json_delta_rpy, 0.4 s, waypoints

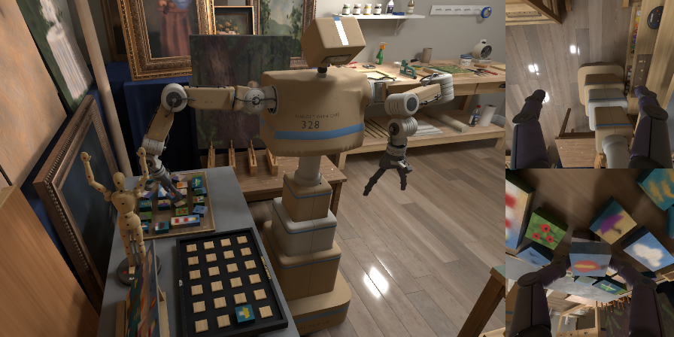R -42 -623 819, -20 31 -93, -84 -53 0, 46, tips 0 -31 146, 0 31 146. L 395 104 1023, 0 0 -100, 0 -100 0, 126, tips 0 75 146, 0 -74 147. Base. Camera 1184 -592 1648, -83 23 -50, 25 97 2

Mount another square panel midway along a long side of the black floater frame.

{"right": {"position": {"x": 106.6, "y": 41.3, "z": -0.1}, "rotation": {"roll": 0.5, "pitch": -0.1, "yaw": -33.3}, "grip": 0.25, "thumb": {"thumb_x": 0.0, "thumb_y": 9.0, "thumb_z": -2.0}, "index": {"index_x": 0.0, "index_y": -13.8, "index_z": -3.0}}, "left": {"position": {"x": 0.1, "y": -0.1, "z": 0.0}, "rotation": {"roll": 0.0, "pitch": 0.1, "yaw": 0.0}}}
